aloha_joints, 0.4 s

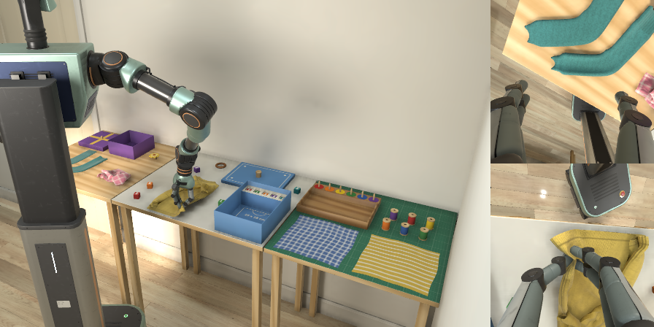R joints -59 60 110 48 -40 -49, 153 -417 849, 4 12 -99, 37 92 13, 0, tips 0 -7 146, 12 5 147, -12 6 147. L joints 24 0 77 0 -101 90, 544 237 946, 0 0 -100, 0 -100 0, 126, tips 0 75 145, 12 -74 147, -12 -74 147. Torso joints 881. Base. Camera -1449 -622 1819, 90 -3 -44, -3 -100 0
[0.419, 0.000, 1.344, -0.001, -1.764, 1.571, 1.00, 0.000, 0.075, 0.145, 0.012, -0.074, 0.147, -0.012, -0.074, 0.147, -1.030, 1.052, 1.928, 0.838, -0.692, -0.849, 0.00, 0.000, -0.007, 0.146, 0.012, 0.005, 0.147, -0.012, 0.006, 0.147, 0.881, 0.000, 0.000, 0.000]

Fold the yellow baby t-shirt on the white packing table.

[0.419, 0.000, 1.344, -0.001, -1.764, 1.571, 1.00, 0.000, 0.075, 0.145, 0.012, -0.074, 0.147, -0.012, -0.074, 0.147, -0.910, 0.849, 2.024, 0.543, -1.044, -0.679, 0.00, 0.000, 0.020, 0.130, 0.012, -0.015, 0.136, -0.012, -0.014, 0.136, 0.881, 0.000, 0.000, 0.000]
